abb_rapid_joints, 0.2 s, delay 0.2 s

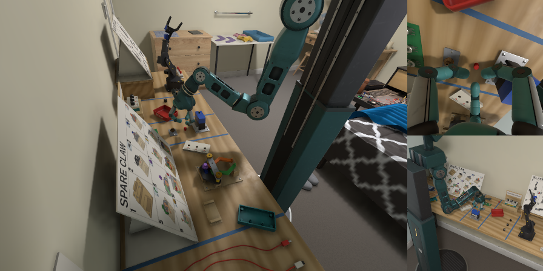R joints 19 1 118 14 -81 160, 425 -89 47, 1 0 -100, -100 -6 -1, 25, tips 0 -21 136, 18 11 136, -18 10 136. Torso joints 685. Base. Camera 405 629 565, -8 -76 -64, -100 7 5
MoveAbsJ [18.8,1.2,118.3,14.4,-81.4,160.2], vmax, fine, tool0;
g_MoveTo 24.9;
Set_thumb [0.0,-20.9,136.5];
Set_index [18.2,10.5,136.3];
Set_middle [-17.6,10.2,136.2];
Set_torso [684.8];
Set_base [0.0,0.0,0.0];

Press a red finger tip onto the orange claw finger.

MoveAbsJ [19.0,0.9,117.8,14.0,-81.0,160.9], vmax, fine, tool0;
Set_thumb [0.0,-21.4,136.5];
Set_index [18.7,10.9,136.3];
Set_middle [-18.1,10.1,136.2];
